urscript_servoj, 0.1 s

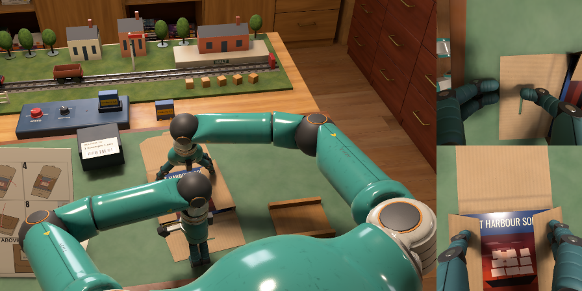R joints 103 31 -75 73 -115 80 -20, 634 -24 33, 34 -6 -94, -8 -100 4, 126, tips 0 -75 146, 12 74 147, -12 74 147. L joints 88 39 -68 119 -112 96 92, 395 30 9, 11 0 -99, 99 -6 11, 31, tips 0 25 130, 12 -23 130, -12 -23 131. Torso joints 413. Base. Camera -270 212 920, 72 -26 -65, -35 -94 0
servoj([1.7926, 0.5494, -1.3083, 1.2818, -2.0071, 1.3989, -0.3405]) # right
rq_move(0) # right
set_thumb([0.000, -0.075, 0.146]) # right
set_index([0.012, 0.074, 0.147]) # right
set_middle([-0.012, 0.074, 0.147]) # right
servoj([1.5443, 0.6833, -1.1813, 2.0739, -1.9526, 1.6819, 1.6121]) # left
rq_move(192) # left
set_thumb([0.000, 0.025, 0.130]) # left
set_index([0.012, -0.023, 0.130]) # left
set_middle([-0.012, -0.023, 0.131]) # left
set_torso([0.413])
set_base([0.000, 0.000, 0.0000])

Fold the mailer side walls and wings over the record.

servoj([1.7900, 0.5414, -1.3152, 1.2676, -2.0099, 1.3974, -0.3471]) # right
rq_move(18) # right
set_thumb([0.000, -0.071, 0.147]) # right
set_middle([-0.012, 0.071, 0.148]) # right
servoj([1.5242, 0.6820, -1.1973, 2.0639, -1.9808, 1.6631, 1.6017]) # left
rq_move(193) # left
set_thumb([0.000, 0.024, 0.130]) # left
